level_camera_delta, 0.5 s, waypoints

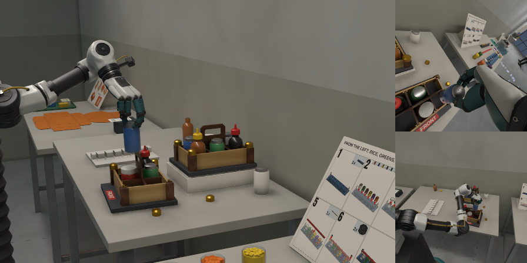R -203 327 1553, 0 100 0, 75 0 -66, 32, tips 15 23 124, 24 69 125, 6 71 125, -10 40 60, -20 37 57. Base. Camera 1431, -1 23 97, 100 2 0

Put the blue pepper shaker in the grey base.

R500586499501501500485t501512497i499494499m500494498r500500499l501500500 B500500500
